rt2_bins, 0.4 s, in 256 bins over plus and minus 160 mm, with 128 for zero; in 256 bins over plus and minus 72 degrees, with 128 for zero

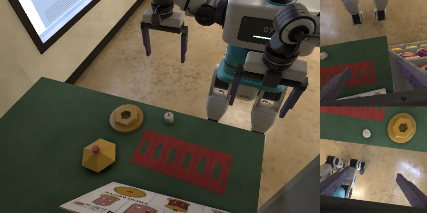R 287 -338 228, 0 0 -100, 0 -100 0, 128. L 444 5 246, 0 0 -100, 0 100 0, 128. Base. Camera 902 -76 755, -56 -28 -78, -37 93 -6

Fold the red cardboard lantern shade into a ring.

0 129 129 128 128 128 128 0 128 129 128 128 128 128 0 75 124 142
